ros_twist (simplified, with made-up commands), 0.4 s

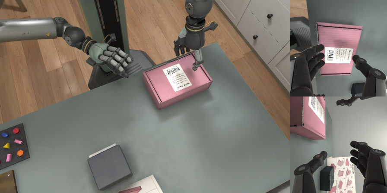R 384 -174 162, 94 34 -10, 10 2 100, 57, tips 0 -38 145, 23 37 147, 0 37 147, -23 37 147. L 481 51 157, 12 -3 -99, 98 -18 12, 70, tips 0 44 145, 23 -43 147, 0 -43 147, -23 -43 147. Base. Camera 769 -356 835, -34 24 -91, 58 81 0

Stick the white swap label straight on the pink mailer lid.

right_twist: {linear: {x: 0.001, y: 0.001, z: 0.000}, angular: {x: 0.00, y: 0.00, z: 0.00}}
right_gripper: {position: 0.069}
right_thumb: {thumb_x: 0.000, thumb_y: 0.000, thumb_z: 0.000}
right_index: {index_x: 0.000, index_y: 0.000, index_z: 0.000}
right_middle: {middle_x: 0.000, middle_y: 0.000, middle_z: 0.000}
right_ring: {ring_x: 0.000, ring_y: 0.000, ring_z: 0.000}
left_twist: {linear: {x: 0.029, y: 0.203, z: 0.060}, angular: {x: 0.00, y: 0.00, z: 0.00}}
left_gripper: {position: 0.070}
left_thumb: {thumb_x: 0.000, thumb_y: 0.000, thumb_z: 0.000}
left_index: {index_x: 0.000, index_y: 0.000, index_z: 0.000}
left_middle: {middle_x: 0.000, middle_y: 0.000, middle_z: 0.000}
left_ring: {ring_x: 0.000, ring_y: 0.000, ring_z: 0.000}
cmd_vel: {linear: {x: 0.000, y: 0.000}, angular: {z: 0.000}}
